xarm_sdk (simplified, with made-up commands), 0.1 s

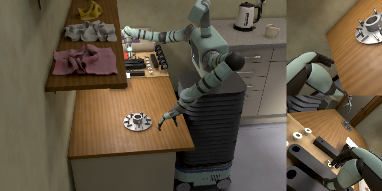R 493 -415 94, -6 2 -100, 7 100 2, 36, tips 13 18 104, 18 65 105, 3 68 105. L 360 470 106, 0 0 -100, -99 -17 0, 81, tips 13 10 103, 18 -89 104, 3 -89 105. Base. Camera 627 1745 1123, -9 -84 -54, -99 11 0
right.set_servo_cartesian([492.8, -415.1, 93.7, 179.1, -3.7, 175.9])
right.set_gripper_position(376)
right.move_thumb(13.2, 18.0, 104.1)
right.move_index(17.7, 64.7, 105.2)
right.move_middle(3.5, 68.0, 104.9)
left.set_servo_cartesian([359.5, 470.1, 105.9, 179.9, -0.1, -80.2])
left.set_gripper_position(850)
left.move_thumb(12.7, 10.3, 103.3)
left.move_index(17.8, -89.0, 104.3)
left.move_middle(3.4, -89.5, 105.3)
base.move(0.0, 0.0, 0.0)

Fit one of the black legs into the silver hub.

right.set_servo_cartesian([496.0, -439.4, 83.1, 179.6, -3.8, 179.2])
right.set_gripper_position(303)
right.move_thumb(12.9, 18.7, 103.5)
right.move_index(17.7, 62.0, 105.1)
right.move_middle(3.5, 64.1, 104.7)
left.set_servo_cartesian([359.2, 470.5, 105.4, 179.9, -0.1, -80.2])
base.move(0.2, 0.1, 0.0)
